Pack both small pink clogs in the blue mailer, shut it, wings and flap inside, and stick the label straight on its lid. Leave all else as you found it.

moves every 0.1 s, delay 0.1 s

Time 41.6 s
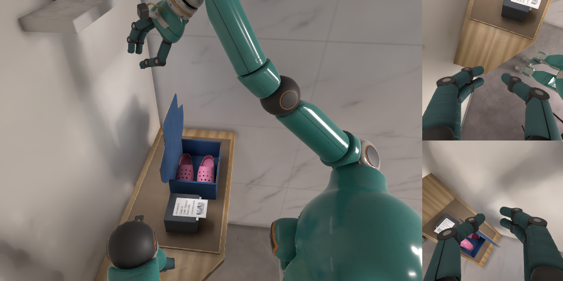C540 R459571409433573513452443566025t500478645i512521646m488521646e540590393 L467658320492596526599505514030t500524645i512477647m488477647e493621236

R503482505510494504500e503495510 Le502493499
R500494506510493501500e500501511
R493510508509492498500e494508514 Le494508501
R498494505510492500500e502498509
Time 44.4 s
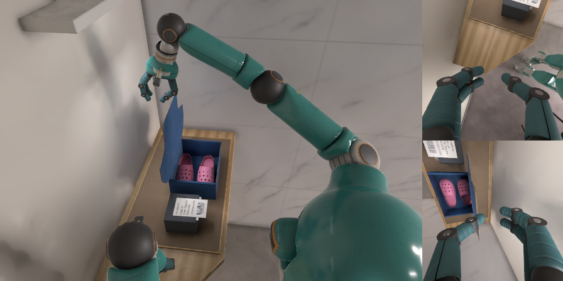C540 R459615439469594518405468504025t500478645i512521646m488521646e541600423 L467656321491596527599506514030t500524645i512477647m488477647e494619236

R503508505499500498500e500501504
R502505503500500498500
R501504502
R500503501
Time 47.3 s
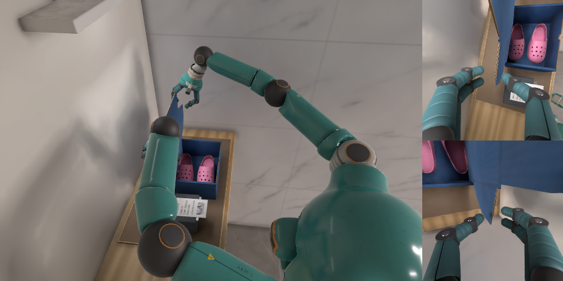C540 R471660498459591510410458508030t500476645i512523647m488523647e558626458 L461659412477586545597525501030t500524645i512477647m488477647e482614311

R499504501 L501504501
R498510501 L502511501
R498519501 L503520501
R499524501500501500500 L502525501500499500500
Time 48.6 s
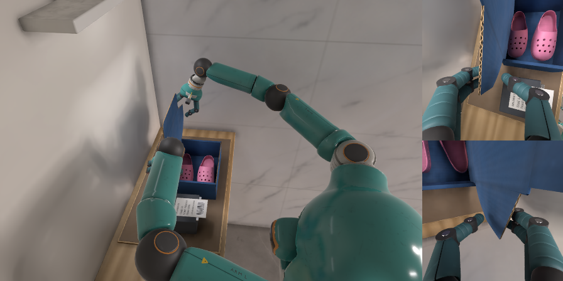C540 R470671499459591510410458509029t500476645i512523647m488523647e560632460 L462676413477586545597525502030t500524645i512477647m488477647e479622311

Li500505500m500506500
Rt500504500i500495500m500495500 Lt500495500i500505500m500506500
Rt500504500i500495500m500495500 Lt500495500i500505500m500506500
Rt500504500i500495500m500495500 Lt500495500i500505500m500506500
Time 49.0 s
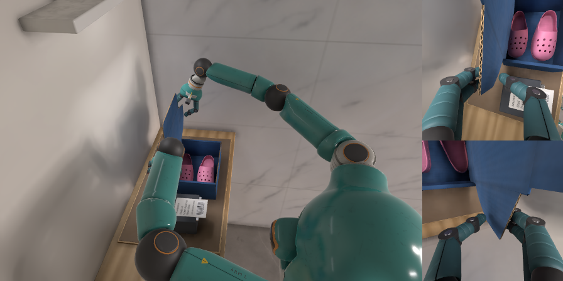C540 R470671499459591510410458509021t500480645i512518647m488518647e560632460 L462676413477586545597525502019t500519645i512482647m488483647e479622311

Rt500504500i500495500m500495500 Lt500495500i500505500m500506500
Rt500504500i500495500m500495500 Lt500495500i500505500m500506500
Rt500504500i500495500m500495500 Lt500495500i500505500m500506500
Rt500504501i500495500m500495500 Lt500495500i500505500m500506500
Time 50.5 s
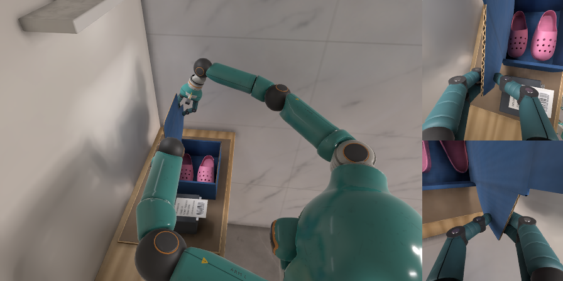C540 R470671499459591510410458509000t500491645i512507646m488507646e560632460 L462677413477586545597525502000t500509645i512493646m488494647e479622311

R502500500498503501500 L502500500501497499500
R504500499496508502500 L504500500502493497500e502494500
R508500498492515503500 L508500501504487495500e502493500
R512500496489522504500e521497511 L513500501506482494500
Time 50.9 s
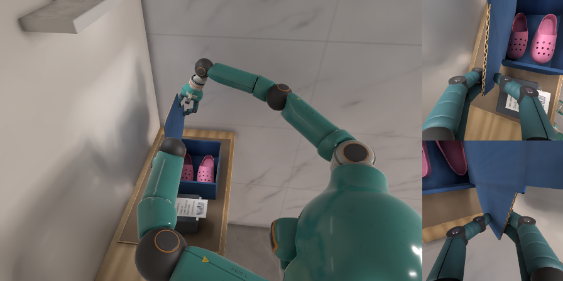C540 R472671499458590510413457523000t500491645i512506646m488507647e563632462 L463676413475586545597521513000t500509645i512493646m488493647e480620311

R515500493486528505500e527496513 L517501503508478493500
R516499490483531506500m500489495e532497512 L519500505510475492500
R516502487481532507500 L520502508511474492500t500489495m500513495
R515501485481531508500 L520500510512475493500
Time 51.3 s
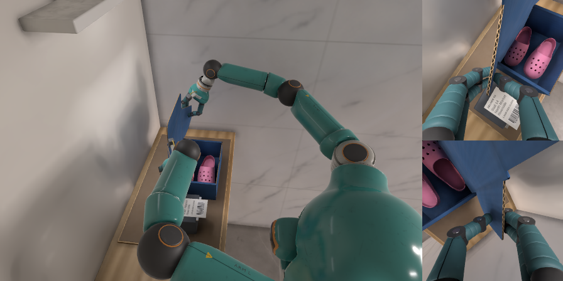C540 R479671496454588509437461567000t500492645i512507647m488508647e576631468 L470677414468583546587507548000t500508645i512494646m488493647e481617313

R514501484482530508500 L519501512513476494500
R513502483482529508500 L518502513513476494500
R511502482481527509500t500509496i500489494m500488495 L516503515514477494500
R511503482481526509500 L515504516515477495500
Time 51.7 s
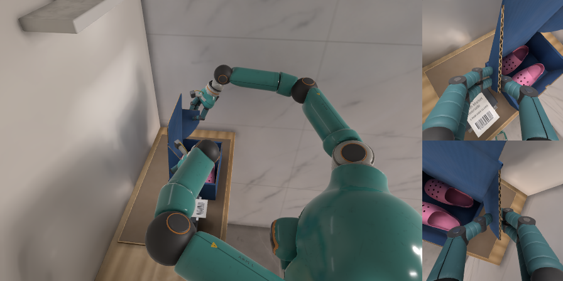C540 R484672490448585508471474592000t500492644i512508647m488507646e585631470 L477678418459578547568491573000t500509645i512493646m488494647e483617318

R511505482482524509500 L514505516515478497500
R511507482483521510500 L514507515515480498500
R511509484484517511500i500487494m500491497 L514509513515483500500
R512511487486514511500e527496500 L513511510514486502500i500506498m500510496
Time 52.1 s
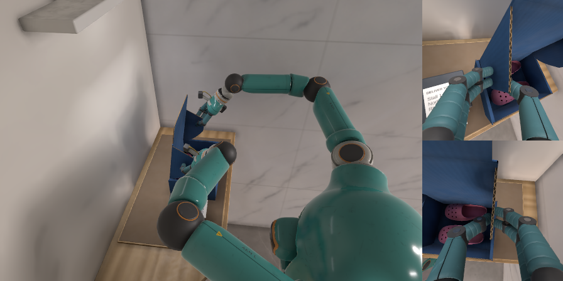C540 R489675482437577505509501600000t500492645i512509647m488505646e600631472 L483680425445568549540469587000t500510646i512494645m488494647e488622329

R513514490489510511500 L513514507512490506500
R513517492492506511500 L513516505509493510500
R513520494495502511500 L512519503506497513500
R512521497499499512500 L511519501504500515500t500486493i500505498m500512495
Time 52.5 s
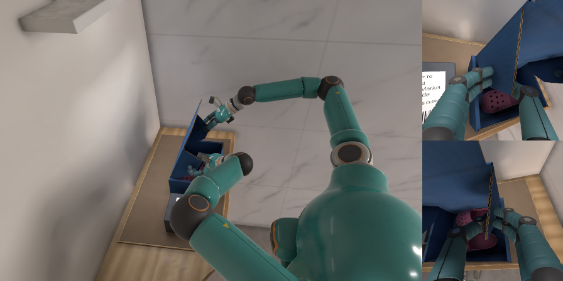C540 R493679479426567504518514597000t500491645i512508647m488505646e609629472 L487685427432555550534463587000t500511646i512494645m488493647e491627335

R511521499502497511500i500487494m500493497 L509518499501503517500
R509520501505495510500 L507517498498504519500
R506517503507494508500 L505514496495505519500
R504514504508494506500 L504511496494505518500e518498515
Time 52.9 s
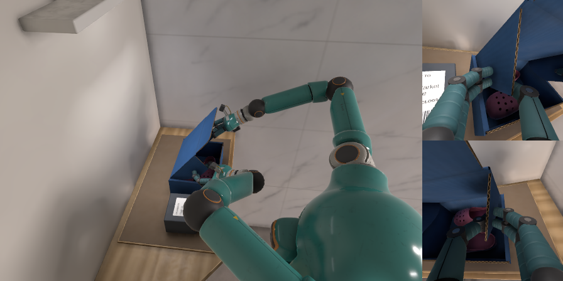C540 R498686479416554503512513598000t500491645i512507646m488505646e617630471 L490692426422535551544474586000t500510646i512493645m488493647e497632343

R502510503507495503500 L502507497495504513500e518492514
R501507502505496501500t500509496i500491496m500495497 L501504498496502508500e513492510
R500505501503498500500t500503499i500497499m500498499 L500502499498501504500e506496505
Rt500499500i500501500m500501500
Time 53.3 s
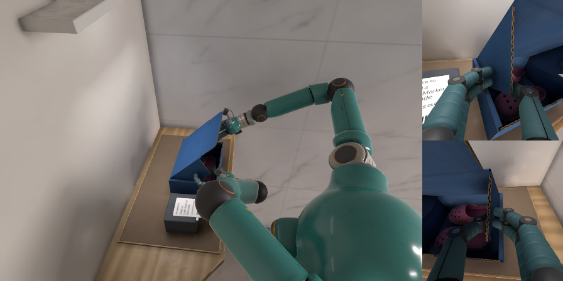C540 R499689480413549502505506600000t500491645i512508646m488505646e618631471 L491695425419525552551487585000t500510646i512493646m488493647e503631349

Rt500498500i500502500m500502500 L499499500
Rt500496500i500503500m500503500
R499502501t500495500i500503500m500504500
Rt500492500i500509500m500512500
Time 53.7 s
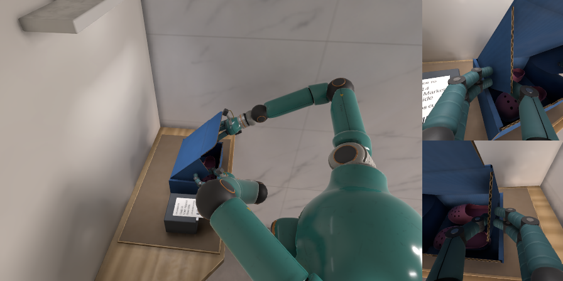C540 R499690480413550502505505600006t500487646i512512646m488509646e618631471 L491694425419525553551488585000t500510646i512493646m488494646e504630349

Ri500509500m500513500
Ri500509500m500512500
Ri500503500
Ri500499500m500501500 Lt500485493i500505499m500510496
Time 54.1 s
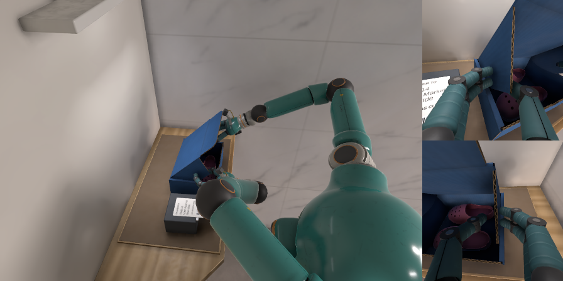C540 R499690480413550502505505600023t500481646i512521647m488521646e618631471 L491694425419525553551488585000t500510646i512493645m488494646e504630349

Rm500497500
Rm500496500
hold
hold
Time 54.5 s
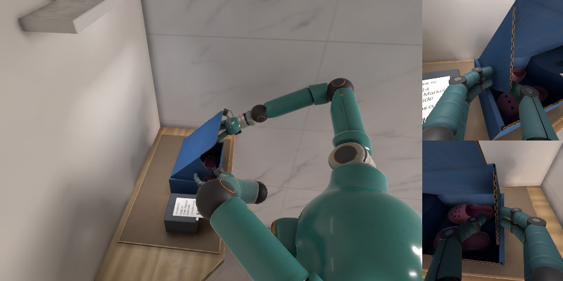C540 R499690480413550502505504600022t500481646i512520647m488520647e618631471 L491694425419525553551488585000t500510646i512493646m488493646e504630349

Ri500498500
Rm500499500 L500503500
L500504500
Rm500498500 L500505501
L500505501
L500504500
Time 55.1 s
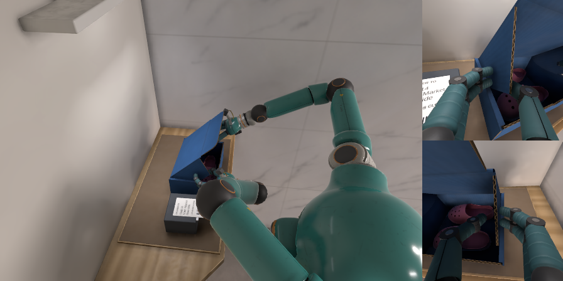C540 R499690480413550502505504600021t500481646i512519647m488519647e618631471 L491695425419525553551488585000t500510646i512493646m488493647e504631349

L500504500
Ri500498499 L500505500
Rm500498500 L500505500
hold
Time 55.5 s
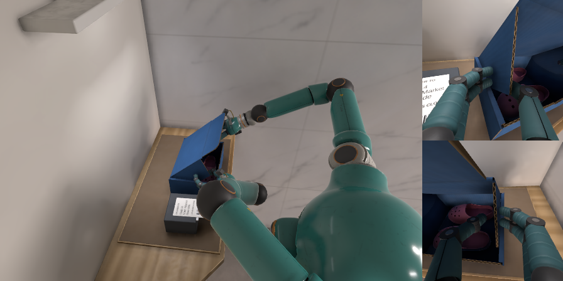C540 R499690480413550502505504600021t500481646i512519647m488519647e618631471 L491696425418524553551488585000t500510646i512493646m488493647e504632350

L500505500
Ri500498500m500498499
hold
hold
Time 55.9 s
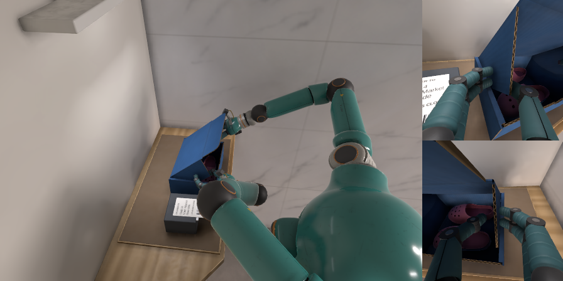C540 R499690480413550502505504600021t500481646i512519647m488518647e618631471 L491696425418524553551488585000t500510646i512493646m488493647e504632350

R504497500 L500505500
R511493500 L500506500
R521488499i500498499
R528484498500499499500t500496500i500502499m500503499
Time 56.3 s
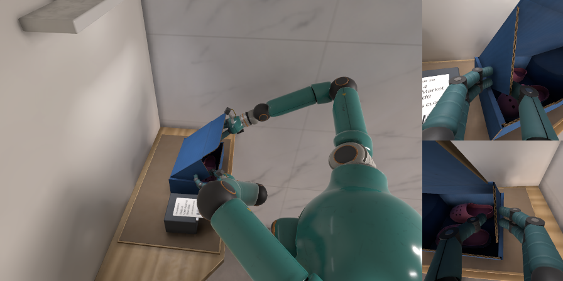C540 R502688480413550502505504600020t500481646i512518647m488518646e620630470 L491696425418523553551488585000t500510646i512494646m488493646e504632350

R534478496504496496500t500488500i500512500m500512500 L500506500
R537474491508491492500t500480500i500521500m500521500
R536467485514486488500t500479500i500523501m500522501
R534463480518482484500i500516500e525473476
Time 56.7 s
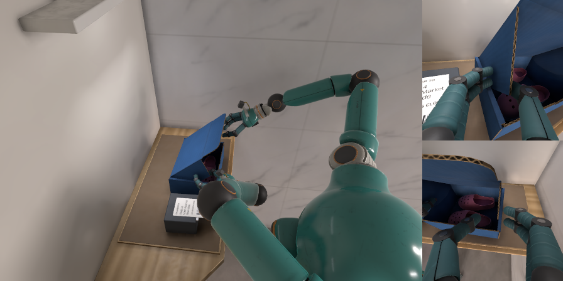C540 R518678477418557500497496600047t500467646i512531647m488531646e632620464 L491696425418523553551488585000t500510646i512494646m488493646e504632350

R526458476520479482500 Lt500485492i500503499
R515455473521477483500
R499453472521476486500
R486454471520476487500
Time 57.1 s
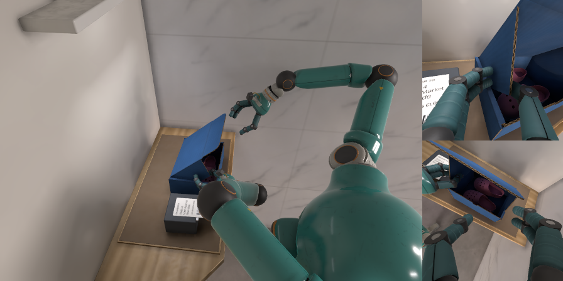C540 R527657464436577497459469586069t500456646i512543647m488542647e638612457 L491696425418523553551488585000t500510645i512493646m488493646e504632350

R473460472519477489500
R463466472518478492500e423534536
R455476471517477493500e411528525
R452485471518477493500e410515509
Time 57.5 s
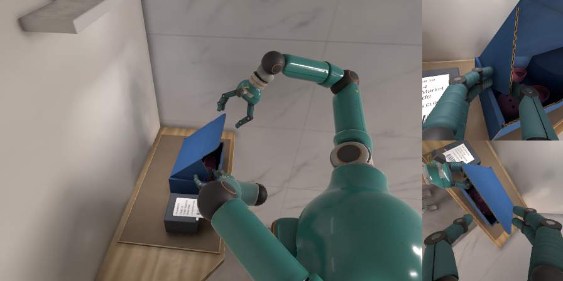C540 R515643453447585499432458560070t500456646i512543647m488542647e618622469 L491696425418523553551488585000t500510645i512493646m488493646e504632350

R454501474517478493500e424507498
R460511477516480495500e443505493
R475522484512485497500
R490523491509490499500
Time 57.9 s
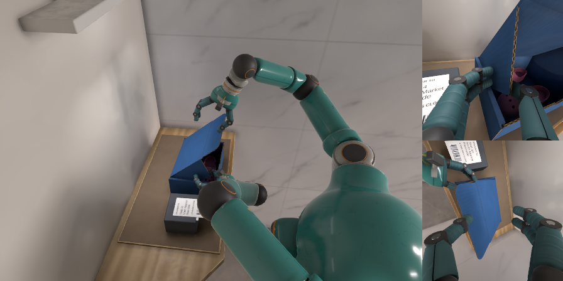C540 R497645442455589505414455525070t500456646i512543647m488542647e585627470 L491696425418523553551488585000t500510645i512493646m488493646e505632350

R502523495505495500500
R510522497502498501500
R512522498
R511523499500500502500 Lt500484491m500509497
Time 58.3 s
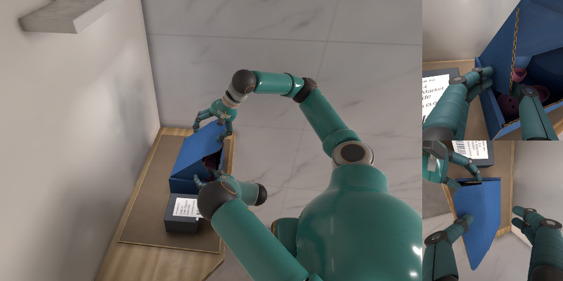C540 R499654440454588508413453515068t500458645i512543647m488542647e585630470 L491696425418523553551488585000t500510645i512493646m488493646e505632350

R507525499500500502500
R504527500500500502500t500495500
R499527501500500502500
R496526501500500502500t500494501
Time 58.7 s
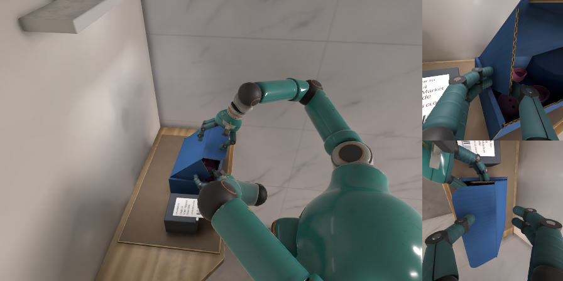C540 R501665439451587509415450515066t500459645i512543647m488542647e591635472 L491696425418523553551488585000t500510645i512493646m488493646e505632350

R495520501499500500500
R495513501499500498500t500493501
R497505501499500496500t500495500
R499500501499500496500
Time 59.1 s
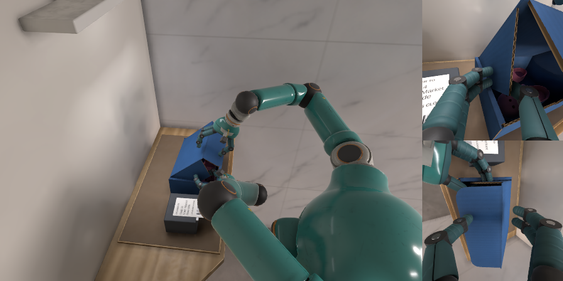C540 R500670439452587508414452515071t500455646i512543647m488542647e591637472 L491696425418523553551488585000t500510645i512493646m488493646e505632350

R500499501499500497500
hold
Rt500499500
Rt500500499
Rt500501500 L500505500
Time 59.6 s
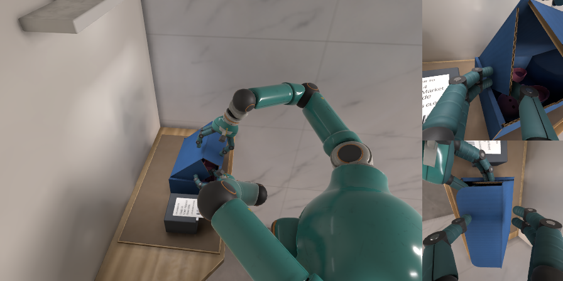C540 R500670439455589507412455515072t500453646i512543647m488542647e589637472 L491696425418523553551488585000t500510645i512493646m488493646e505632350

Rt500501500 L500503500
Rt500501500 L500500500t500487494i500502500m500507498
Rt500502500 Lt500495498i500501500m500503499
Lt500501500i500499500m500500499
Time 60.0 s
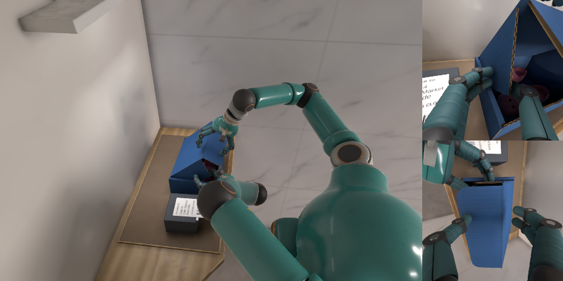C540 R500670439456589507412455515072t500454645i512543647m488542647e589637472 L491696425419524553551488585000t500510645i512493646m488493647e504632350

Lt500502500i500498500m500498500
Rt500502501 Lt500503500i500497500m500497500
Lt500504499i500496500m500496500
Lt500509499i500490500m500488499
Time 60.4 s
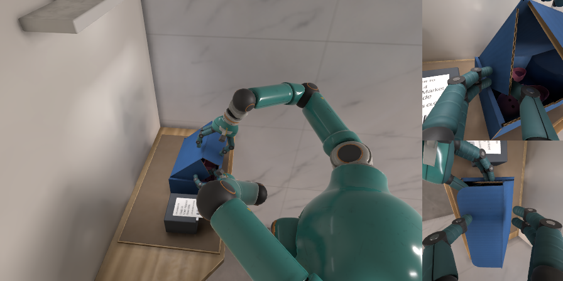C540 R500670439456589507412455515071t500455646i512543647m488542647e589636472 L491696425419524553552488585005t500513646i512491646m488490647e504632349

Rt500503500 Lt500507500m500487500
Lm500487500
Lm500493500
L500500500m500501500
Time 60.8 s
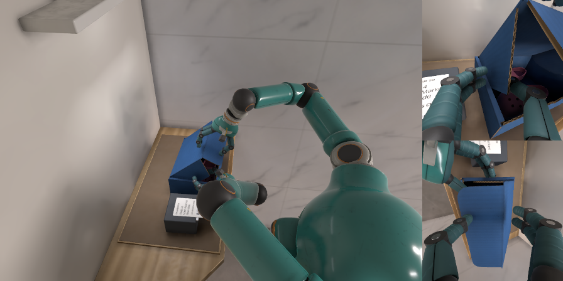C540 R500670439456589507412455516070t500456646i512543647m488542647e589637472 L491696425419525553552488585023t500520645i512482646m488478646e504632349

L504499499498504499500i500499500
L509498498495509498500
L515497494490515496500
L520496490486521494500m500501500
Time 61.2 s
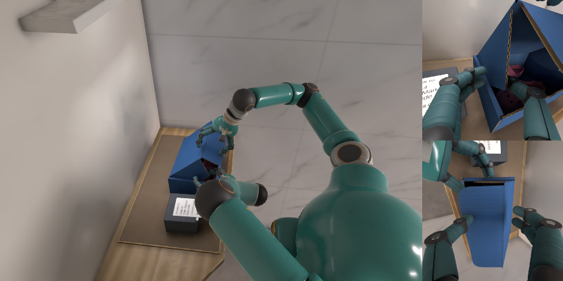C540 R500670439456589507412455516069t500456646i512543647m488542647e589637472 L494695424424529559559491580023t500520646i512481646m488480646e502626346

L518495486482524493500
L512495483480526493500e484458464
L502494482479526493500e486458459
L491494483480525493500e491460459
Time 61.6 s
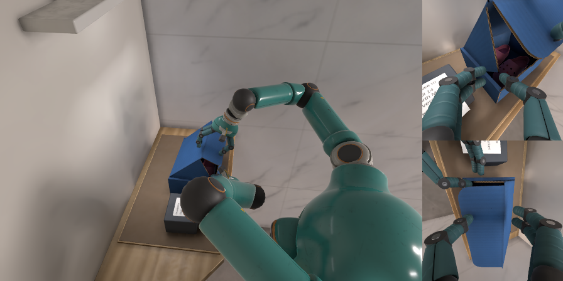C540 R500670439456589507412455515069t500456646i512543647m488542647e589637472 L501694419448549570581501559022t500520646i512481646m488480646e496614336

L478496491483520493500
L467499501487515495500
L461503511492511496500
Rt500500499 L458505517496506498500
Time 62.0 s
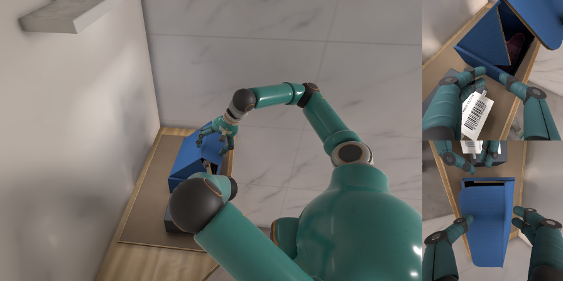C540 R500670439456589507412455515069t500457646i512543647m488542647e589636472 L491693415476571566595506529022t500520646i512481646m488480646e496600324

L467507516498503499500
L480508513499502500500
L490508509
L496507505
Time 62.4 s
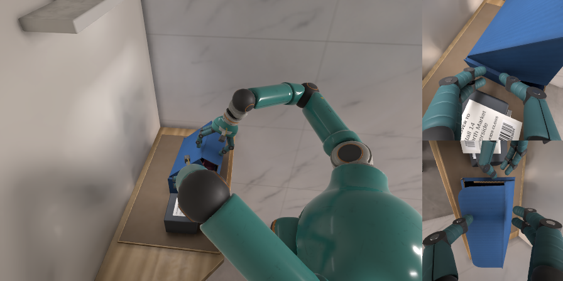C540 R500670439456589507412455516069t500456645i512543647m488542647e589636472 L479696421480573565597505525022t500520646i512481646m488480646e498601329

Rt500500501 Lt500501500
hold
Lt500502500
hold
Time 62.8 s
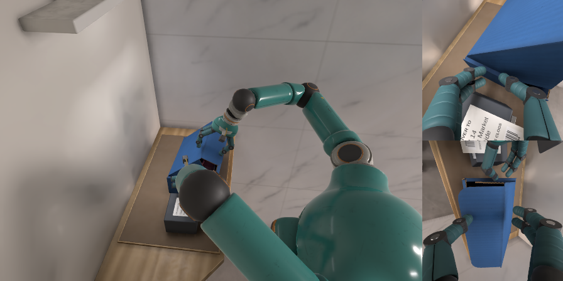C540 R500670439456589507412455515070t500456645i512543647m488542647e589636472 L478697422480573565597505525022t500520645i512481646m488480646e498603330

L501501501
L501503501t500502501
L500506501
L500508500t500503501
hold
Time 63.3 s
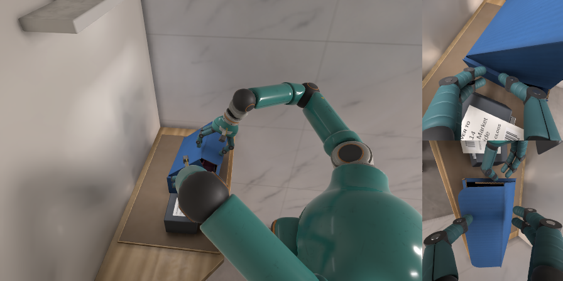C540 R501670439456589507412455515070t500456646i512543647m488542647e589636472 L479698423480573565597505525021t500519644i512481646m488480646e497604330

L499509500t500504502
Lt500505502
hold
L499508500498500500500t500506503
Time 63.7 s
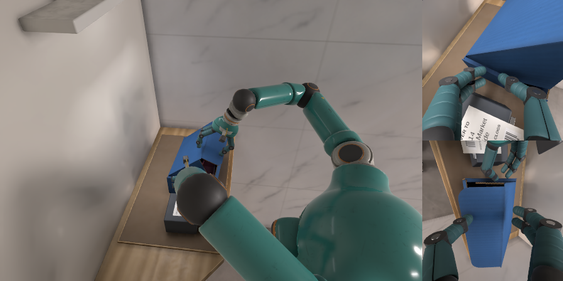C540 R501670439456589507412455515070t500456646i512543647m488542647e589636472 L479698423480573566597504525021t500518644i512481646m488480646e497604330

Lt500507503
hold
Lt500507503
Lt500507503
Lt500507503
R497503501500501499500 L500508500t500507503
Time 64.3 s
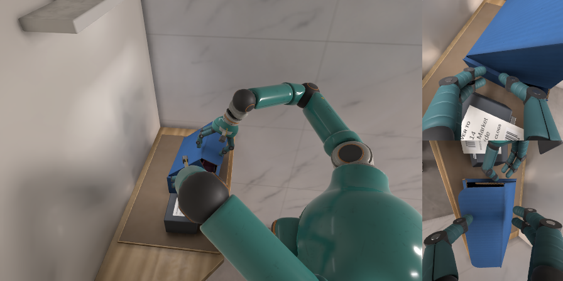C540 R501670439456589507412455515070t500456646i512543647m488542647e589637472 L478698423480573565597504524022t500520645i512481646m488480646e498604330

R494506502500501498500
R490509503499501496500
R486512504499502495500 Lt500508502
R484515505499502493500t500502500
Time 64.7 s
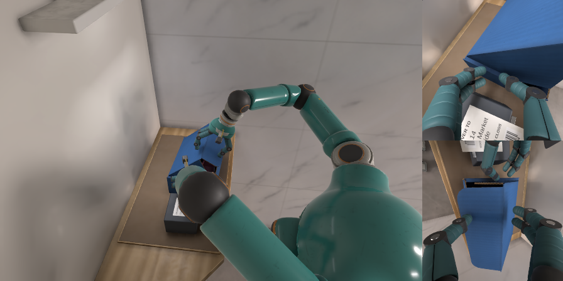C540 R498674440462592507410461518072t500454646i512543647m488542647e583638471 L478697423480573565597504525022t500520646i512481646m488480646e498604330

R484517505498501493500t500503500
R486518504498501493500t500504500
R489519503499501494500t500505500
R494521502499500495500
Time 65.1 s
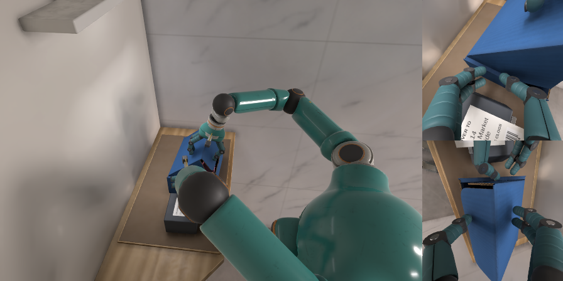C540 R493681441472596505406472520071t500455645i512543647m488542647e575642468 L478697423480573565597504525023t500521645i512481646m488480646e498604330

R498522501499500496500
R502521501499500497500
R504520500500500498500
R508517499t500504500
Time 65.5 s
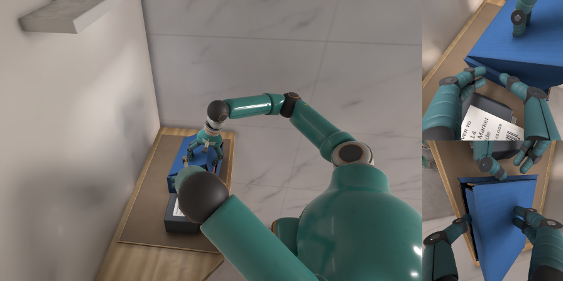C540 R493688441477597504405476520072t500455646i512544646m488544647e574644468 L478697423480573565597504525023t500521645i512481646m488480646e498604330

R511513499t500505500i500499500m500499500
R511509499499500498500t500503500m500499500e508499504
R509506499t500503500i500493500m500494500e506497503
R506504499t500503500m500492500
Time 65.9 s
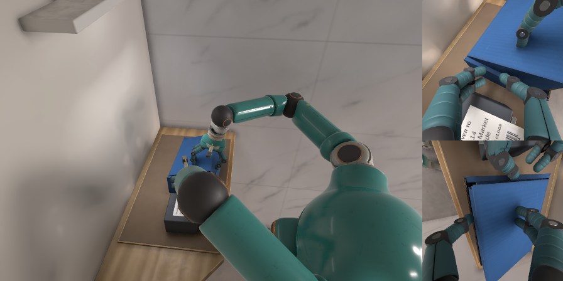C540 R497692440477597504405477520072t500458646i512547646m488547647e577645470 L478697423480573565597504525023t500521645i512481646m488480646e497604330

R503501500
Rt500497500i500497500m500497500 L501508500
R502503501500500499500i500497500m500497500
Rm500496500
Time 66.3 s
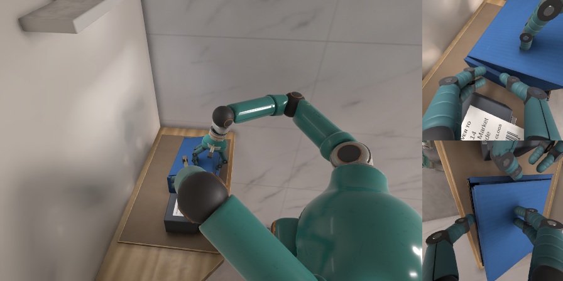C540 R497692440477597504405477520070t500459646i512545646m488545647e578645470 L478697423480573565597504525023t500521645i512481646m488480646e497604330

Rt500495500i500499500m500499500 L501507500
R503504500t500494500i500502500m500501500 L501504498
R505506500m500502500 L501500495
R506510500i500502500 L502490489t500506502
